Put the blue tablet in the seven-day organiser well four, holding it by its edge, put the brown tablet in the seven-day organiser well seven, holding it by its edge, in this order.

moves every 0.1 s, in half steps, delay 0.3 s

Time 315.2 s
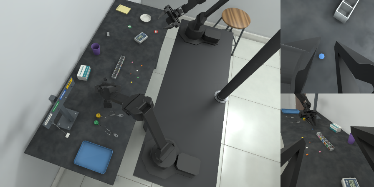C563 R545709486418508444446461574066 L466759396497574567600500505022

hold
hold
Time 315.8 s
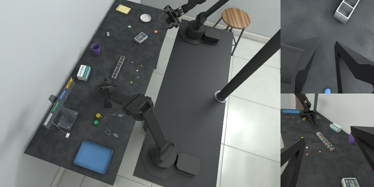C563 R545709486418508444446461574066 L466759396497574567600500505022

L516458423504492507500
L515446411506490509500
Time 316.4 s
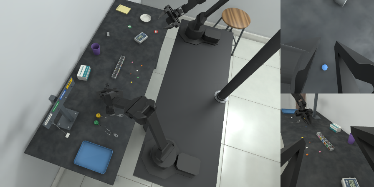C563 R545709486418508444446461574066 L470759384495574567600500507022

L498514494502496501500
L489506507
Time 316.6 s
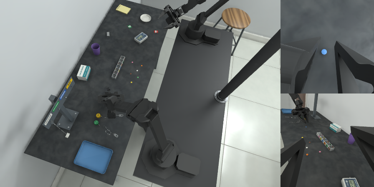C563 R545709486418508444446461574066 L472760377494574566600501509022

L490504509
hold
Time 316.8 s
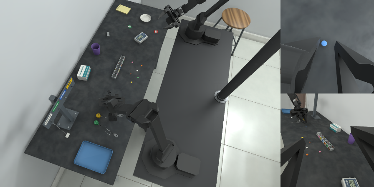C563 R545709486418508444446461574066 L472761376493574566599501510022

L488494509503500503500
L489492507
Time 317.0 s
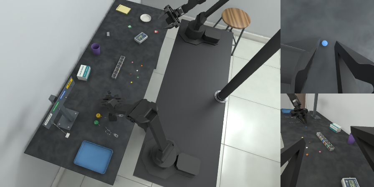C563 R545709486418509444446461574066 L472762376493574567599500510022

hold
L491492506
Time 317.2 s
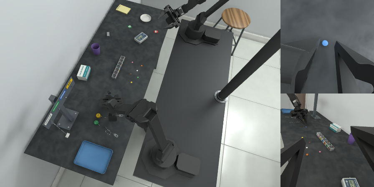C563 R545709486418509444446461574066 L472762376493574567599500510022

L492502508
L491514513503498503500
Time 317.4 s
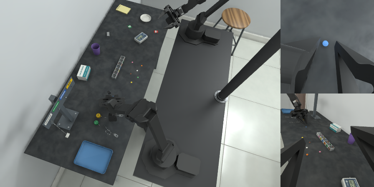C563 R545709486418509444446461574066 L472762376493574567599501510022

L491520513
L492520515
L492514515
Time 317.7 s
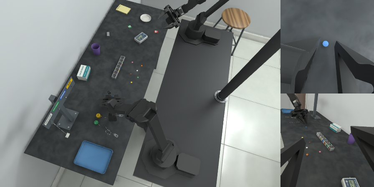C563 R545709486418509444446461574066 L472763376493574567599501510022

L492508515
L493502512
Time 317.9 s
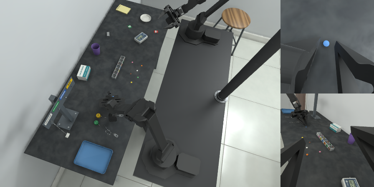C563 R545709486418509444446461574066 L472765377492574567599501510022

hold
hold
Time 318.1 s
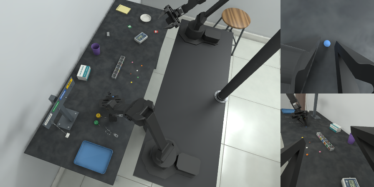C563 R545709486418509444446461574066 L472767377492574567599501511022

hold
L494492508501500504497
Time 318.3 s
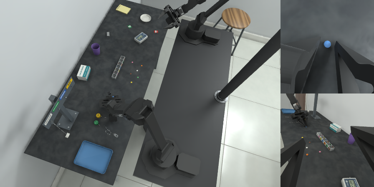C563 R545709486418509444446461574066 L472768378492574567599501511022

hold
hold
L496492507502500501497
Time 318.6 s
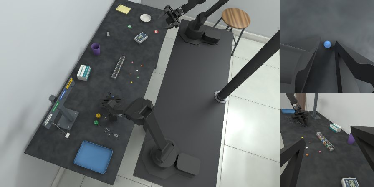C563 R545709486418509444446461574066 L472768378492574567599501511021

hold
L494492508502500501497
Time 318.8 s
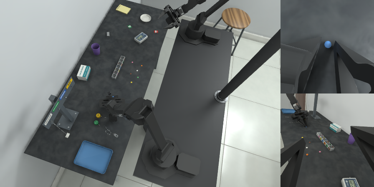C563 R545709486418509444446461574066 L472768378492574567599501511019

hold
L494492508502500501497
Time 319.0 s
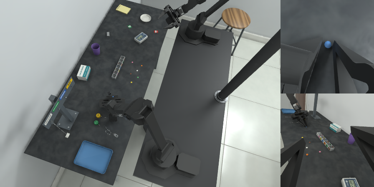C563 R545709486418509444446461574066 L472768378492574567599501511016

hold
L496492507502500501497
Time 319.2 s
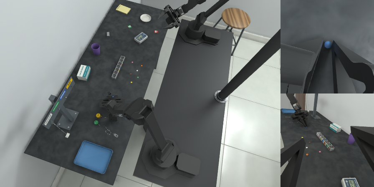C563 R545709486418509444446461574066 L472768378492574567599501511013

hold
hold
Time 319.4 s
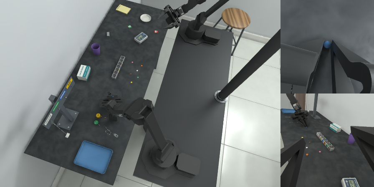C563 R545709486418509444446461574066 L472768378492574567599501511010

L493472519503502503500
L492436538504502507500
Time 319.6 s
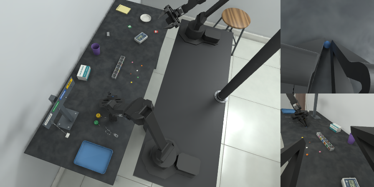C563 R545709486418509444446461574066 L472768378492574567599501511009

L493420566502504508500
L499422594498508507500
L505426619493514506500
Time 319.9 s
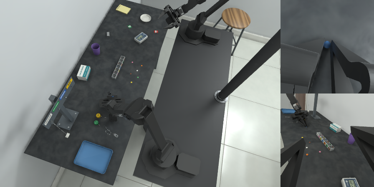C563 R545709486418509444446461574066 L472768378492574567599500511009

L512430636491518506500
L516438643489520505500
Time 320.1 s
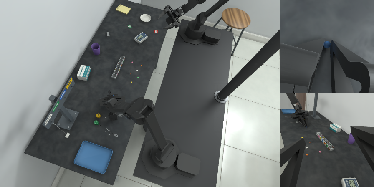C563 R545709486418509444446461574066 L472765382493575565599499511009

L521452646486522504500
L521460646486522504500
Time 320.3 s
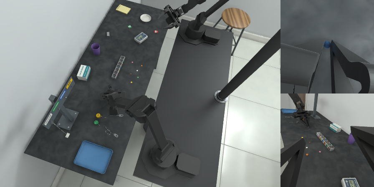C563 R545709486418509444446461574066 L473761390495577564600499509009

L519466646487522506500
L517476638489520505500
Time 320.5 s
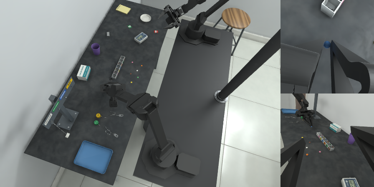C563 R545709486418509444446461574066 L474758398497578562600499506009

L513490625491516505500
L511502601493512504500
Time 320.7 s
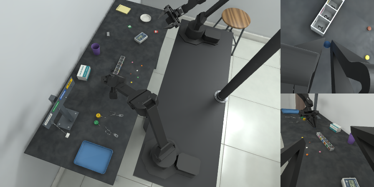C563 R545709486418509444446461574066 L476755412501581558600499500009

L505512573497508503500
L503512549
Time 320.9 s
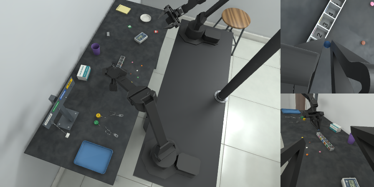C563 R545709486418509444446461574066 L477754422503583555600499495009

L498508532
L496498522505502503500
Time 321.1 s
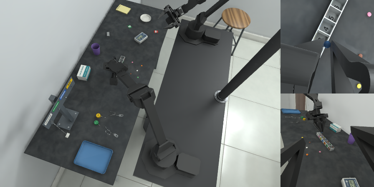C563 R545709486418509444446461574066 L478755430505585553600500492009

hold
L497484513
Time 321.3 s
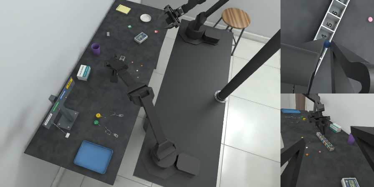C563 R545709486418509444446461574066 L479758433505585552600500491009

L497482513
hold
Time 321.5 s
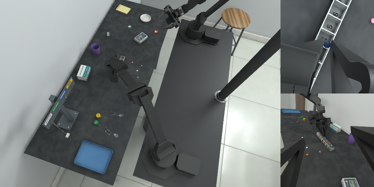C563 R545709486418509444446461574066 L478759433505585552600500491009

L498486515
L497494519506500500500
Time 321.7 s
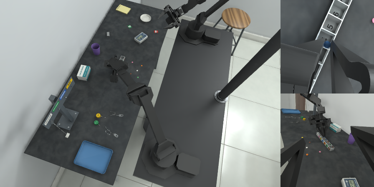C563 R545709486418509444446461574066 L478759434505586552600500490009

L496502524
L495506526506498500500
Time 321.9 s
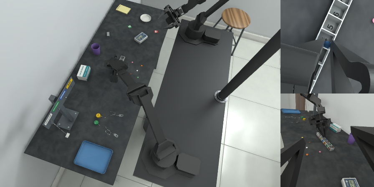C563 R545709486418509444446461574066 L478760434505585552600500490009

L494506524
L496500522
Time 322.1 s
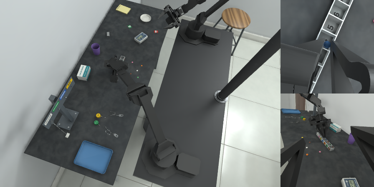C563 R545709486418509444446461574066 L478761435506585552600499490009

L495492518
L496486516
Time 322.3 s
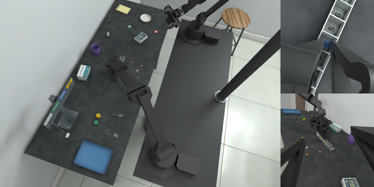C563 R545709486418509444446461574066 L478763435506585552600499491009

L496482516505500503500
L497480513
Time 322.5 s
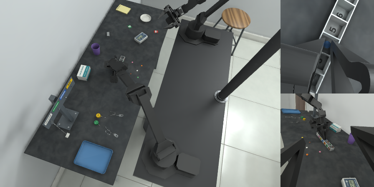C563 R545709486418509444446461574066 L478765436506585552600499491009

hold
L499480511504500501503
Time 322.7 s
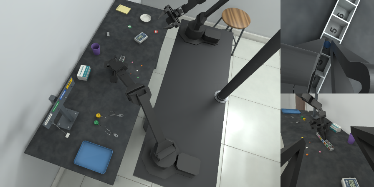C563 R545709486418509444446461574066 L478765436506585552600499491009

hold
L499456513507500502500
